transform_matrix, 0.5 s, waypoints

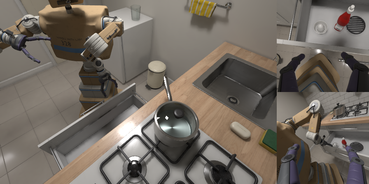R 280 -103 647, 4 94 -35, 90 -19 -40, 126, tips 0 -74 146, 0 74 147. L 267 224 298, 24 31 -92, 81 -59 2, 102, tips 0 59 146, 0 -59 147. Camera 913 454 1065, -64 -2 -77, -4 100 1
right matrix: 0.444 0.896 0.036 0.280 0.299 -0.186 0.936 -0.103 0.845 -0.404 -0.350 0.647; gripper: 0.126; thumb: 0.000 -0.074 0.146; index: 0.000 0.074 0.147
left matrix: 0.534 0.810 0.243 0.267 0.750 -0.586 0.307 0.224 0.391 0.018 -0.920 0.298; gripper: 0.102; thumb: 0.000 0.059 0.146; index: 0.000 -0.059 0.147

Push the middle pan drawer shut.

right matrix: 0.443 0.896 0.037 0.280 0.300 -0.187 0.936 -0.102 0.845 -0.403 -0.351 0.647
left matrix: 0.507 0.837 0.207 0.239 0.778 -0.547 0.310 0.222 0.373 0.004 -0.928 0.230
